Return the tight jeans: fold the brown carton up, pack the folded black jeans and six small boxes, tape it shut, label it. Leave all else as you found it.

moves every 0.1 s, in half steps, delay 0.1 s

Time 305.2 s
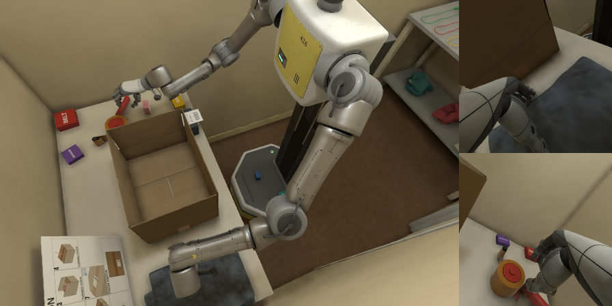C561 R386737445458591495410458488040t514522634i525578635m506579635r489580632e501712503 L469770278509597478536477410104t509510633i526384633m506384635r489386631e543686302

L507462489i499506502
L509462485m500504501
L510462481i499506502m500505501
L510464477
L511466473497500500500i499506502m500505501
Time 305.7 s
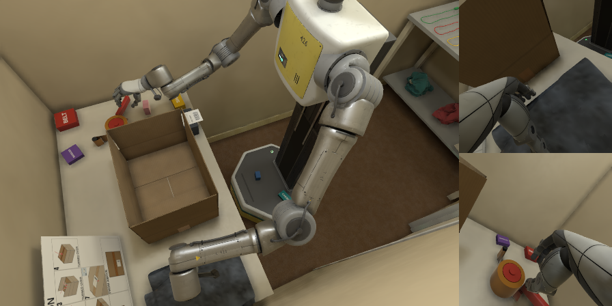C561 R386737445458591495410458488040t514522634i525578635m506579635r489580632e501712503 L470760275509597479536477410104t509510633i525386634m507385635r489386631e547684298

L514468470m500506501
L516474469i498507502
L512486477m499506501
hold
L504502492
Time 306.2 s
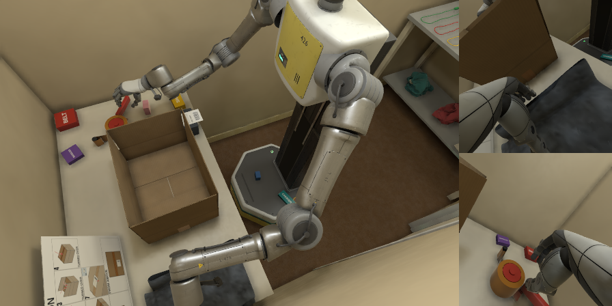C561 R386736445458591495410458488040t514522634i525578635m506579635r489580632e501712503 L472753270508597479536477410104t509510633i525388635m507388635r489386631e549680295

hold
hold
L509498485
L513494474i498504501
L513492469m500503501
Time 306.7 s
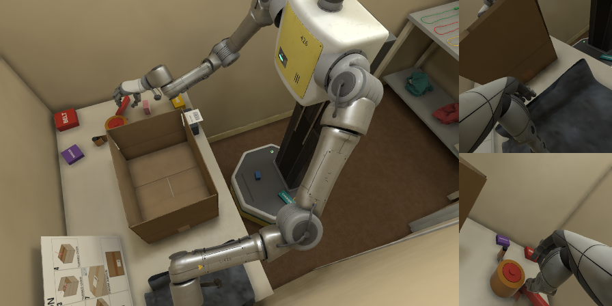C561 R386737445458591495410458488040t514522634i525578635m506579635r489580632e501712503 L473752269508597479536478409104t509510633i525389635m507388635r489386631e549680294

L515494467
L515498467i498503500
L514500470i498501500
L511504478i498500499
Li498498499m499502500
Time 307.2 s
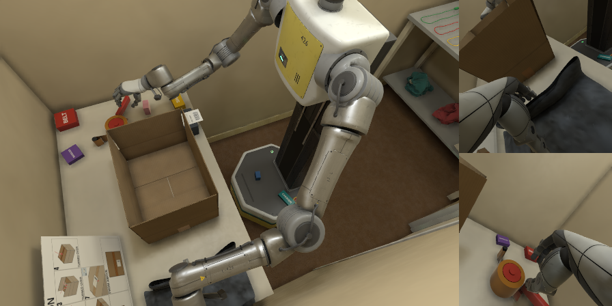C561 R386736445458591495410458488040t514522634i525578635m506579635r489580632e500712503 L475750262508598480536478409104t509510633i525391636m507388636r489386631e549677292

Li498497498
Li499496498
L503508495i499496498
L507508484i499495498
L513504474i499495498
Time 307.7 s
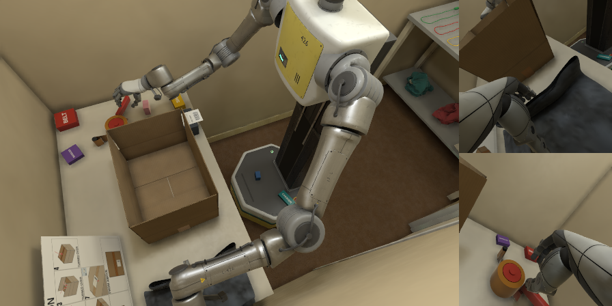C561 R386736445458591495410458488040t514522634i525578635m506579635r489580632e500712503 L476750261508598480536478409104t509510633i525388635m506386635r489386631e548676292

L513492474i499495498
L507480487496498498500m500505501
L494484518500498500500i499494497m500505501
L485500548504500502500i501499500m501500500
L488532546505500503500i501500500m500498500
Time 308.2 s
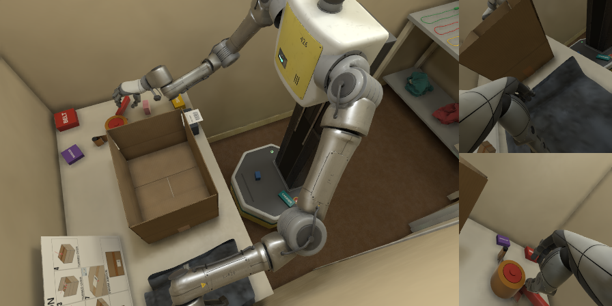C561 R386736444458591495410458488040t514522634i525578635m506579635r489580632e500712503 L476748260508598480536478409104t509510633i523387634m506390636r489387631e549675291

L493558523508500504500i501501500
L496574508508500504500m500498500
L498570504508500504500
L503544503
hold
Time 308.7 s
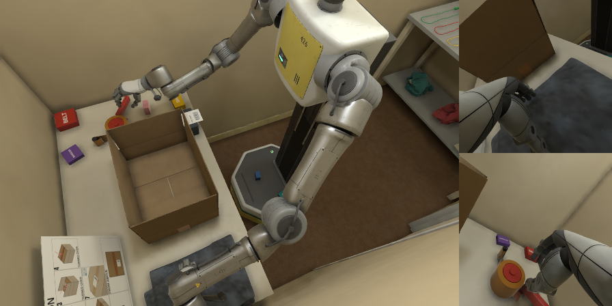C561 R386737444458591495410458488040t514522634i525578635m506579635r489580632e501712503 L474764265505599488537487408104t509510633i524388634m506387636r489387631e539678299

hold
hold
hold
hold
hold
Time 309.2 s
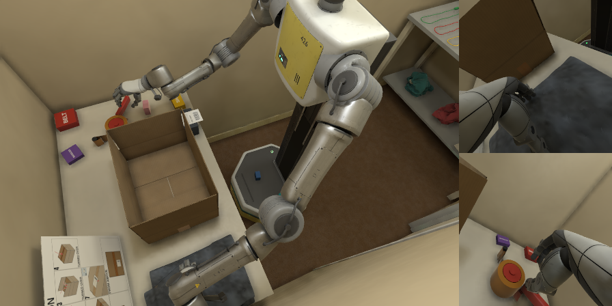C561 R387736445458591495410458488040t514522634i525578635m506579635r489580632e501712503 L474764265505599487537486408104t509510633i524388634m506387636r489387631e537678300

L502496506
hold
hold
hold
hold
R501498502 Le496498498
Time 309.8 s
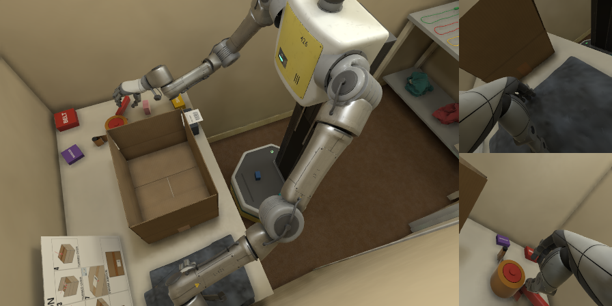C561 R386736445458591495410458488040t514522634i525578635m506579635r489580632e501712503 L474764265505599487537486408104t509510633i524388634m506387636r489387631e537678300

R501496502e492508499 L503494503e505506493
Re490514500 Le514518491
Re487520503 Le517526489
Re485524504 Le518530488
Re484526503 Le516530487
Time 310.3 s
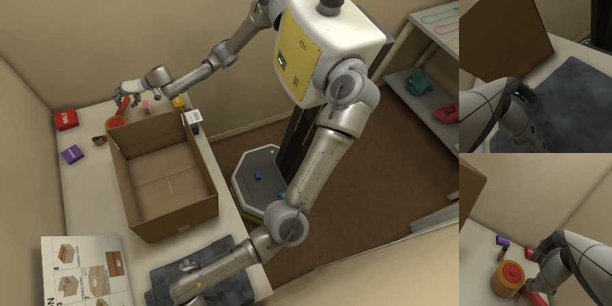C561 R386736445458591495410458488040t514522634i525578635m506579635r489580632e499715504 L474764265505599487537486408104t509510633i524388634m506387636r489387631e542682297

Re486524501 Le512526490
R501498502e487520500 L503498503e505522493
Re489514499 Le500516497
R503500503
hold
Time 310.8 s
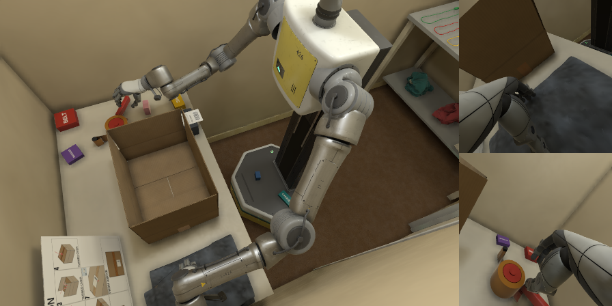C561 R386736445458591495410458488040t514522634i525578635m506579635r489580632e497721505 L474764265505599487537486408104t509510633i524388634m506387636r489387631e547689294

hold
hold
Lr500507500
R501498502 Lr500510501
Lr500510501
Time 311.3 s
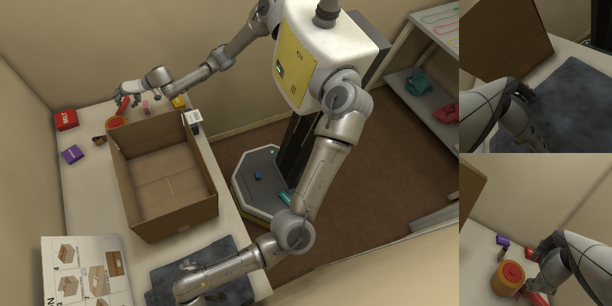C561 R387736445458591495410458488040t514522634i525578635m506579635r489580632e497721505 L474764265505599487537486408104t509510633i524388634m506387636r489391631e547689293

Lr500508500
hold
hold
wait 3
L487496534498500491500
L473494565497500484500
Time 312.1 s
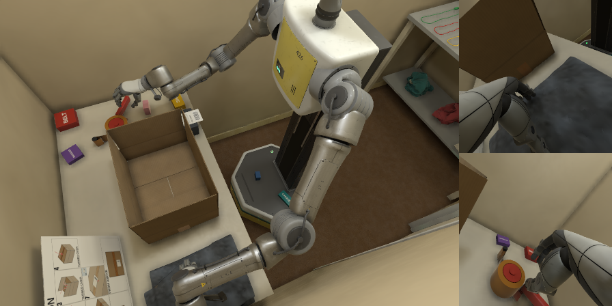C561 R387736445458591495410458488040t514522634i525578635m506579635r489580632e497721505 L474764265505599487537486408104t509510633i524388634m506387636r489401631e547689293

L465492580496500480500
L467494576498502478500
L474506563498502481500
L481522544499500486500
L490534523501500489500
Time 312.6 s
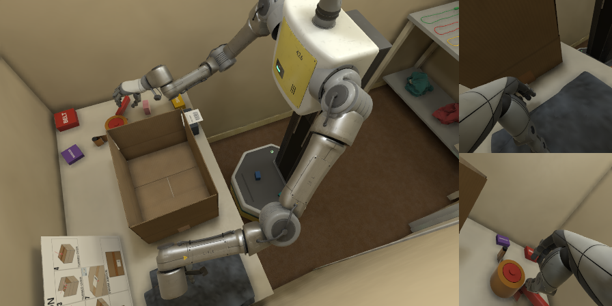C561 R386736445458591495410458488040t514522634i525578635m506579635r489580632e497721505 L467764282522596484533478408104t509510633i524388634m506387636r489401631e537691300

L498536507502500493500
L506522495
L508504488
L510496484
L511498486
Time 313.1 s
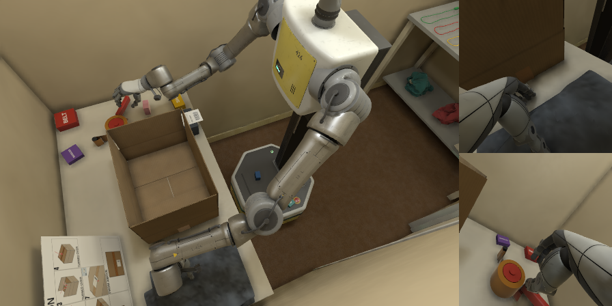C561 R386737445458591495410458488040t514522634i525578635m506579635r489580632e497721505 L466771283528595486532477408104t509510633i524388634m507387636r489401631e527689306

L510494490498500504500
L511486494495500509500
L513482497493500513500r499504500
L513480497492500519500r499507500
L513480500490500523500r500510500
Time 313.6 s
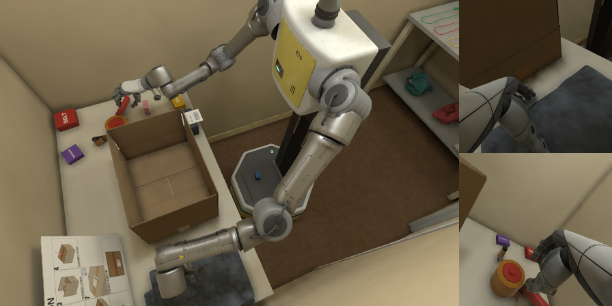C561 R386737445458591495410458488040t514522634i525578635m506579635r489580632e497721505 L467770280522596483533476409104t509510633i524387634m506387636r488397631e536692302

L513482500490500526500r501512500
L513486497490500526500r502512501
L512488496490500526500
L513490494490498526500r502507501
L513490494490498526500r501505501
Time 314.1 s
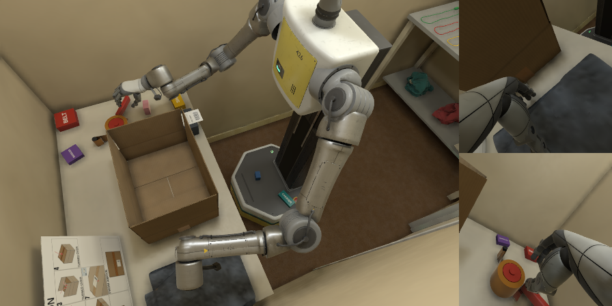C561 R386736445458591495410458488040t514522634i525578635m506579635r489580632e497721505 L468766280500596474538476411104t509510633i524387634m506387636r489403632e556697296

L514492491490500526500r500502501
L514492491490500526500r499501500
L514492491490500526500r498501499
L512492493490500526500r498502498
L509494492490500526500
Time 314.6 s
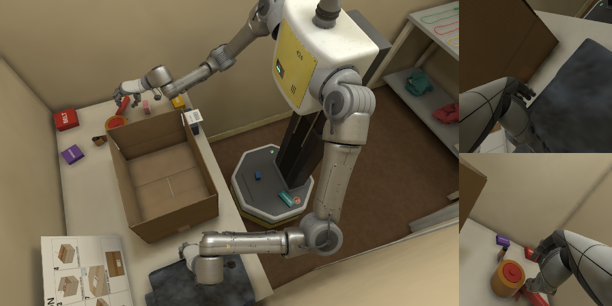C561 R387736445458591495410458488040t514522634i525578635m506579635r489580632e497721505 L470764278478591466544478413104t509510633i525388634m506387636r489399632e573701295

L509494492489500524500r500505499
L507494497493500516500r501504500
Li500502501r502503501
Lr503501502
Lr504501502
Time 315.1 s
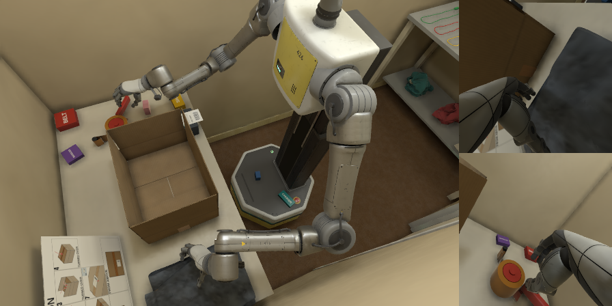C561 R387736445458591495410458488040t514522634i525578635m506579635r489580632e497721505 L471762276464584460547480414104t509510633i525385634m507386636r488402630e582704296

Li499506502r503500502
Li500505501r502500502
Lr500500501
Li500504501r498499499
Lr495497497
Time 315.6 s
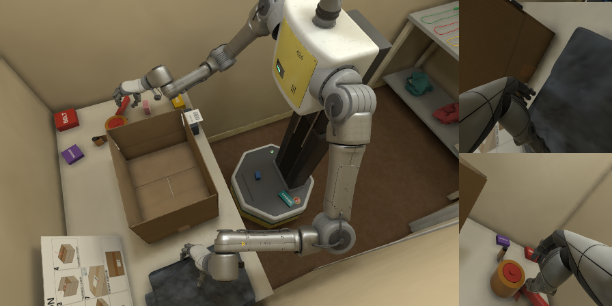C561 R386736445458591495410458488040t514522634i525578635m506579635r489580632e497721505 L471762276463584460547480414104t509510633i526385633m507387636r491400633e582704296

Lr494495496
Lr499500499
Lr502502501
Lr503504501
hold
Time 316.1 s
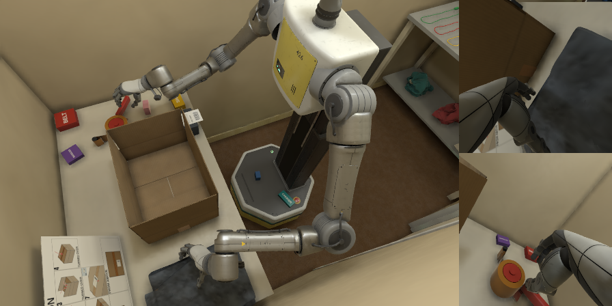C561 R386736445458591495410458488040t514522634i525578635m506579635r489580632e497721505 L471762276464584460547480414104t509510633i526384633m506386636r487398631e582704296

Lr501501500
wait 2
Li498508503m500488498r500489500
Lm500485497r499486498
Li498508503r499487498
L502498499i498509503m500499500r499490498
Li499511503m500505501
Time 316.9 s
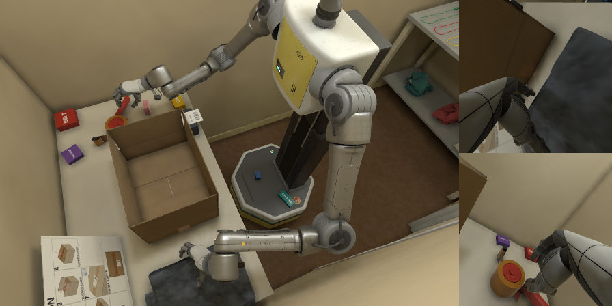C561 R387736445458591495410458488040t514522634i525578635m506579635r489580632e497721505 L471762276464584460547480414104t509510633i525385634m506373633r488387630e582704296

Li499511503m500506502r500495500
Li500511503r500497500
Li501508503r500498500
hold
Li501510503
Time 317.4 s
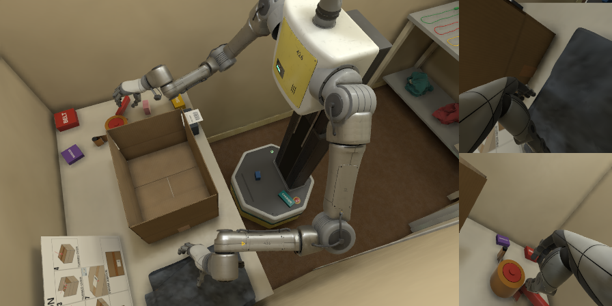C561 R386736445458591495410458488040t514522634i525578635m506579635r489580632e497721505 L471762276463584461547480414104t509510633i525387635m506378635r488379629e582704296

hold
hold
L504490489499498496500i499509503
L505480483501498492500
L506474479502500490500i498510503
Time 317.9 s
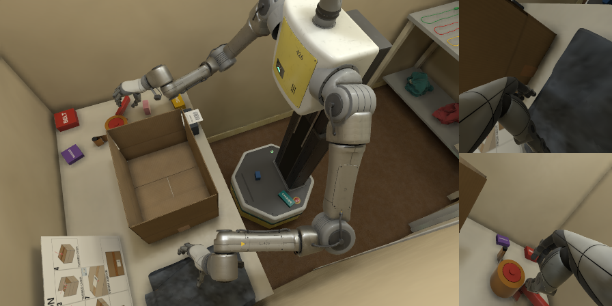C561 R386736445458591495410458488040t514522634i525578635m506579635r489580632e497721505 L471761276465585461547480414104t509510633i525387635m506378635r488379629e582704296

L505476478503500487500i498511503
L505478475503500487500i498512503
L507478474503498487500i499513504
L509480472503498487500i499514504
L509484472503498487500i501513504
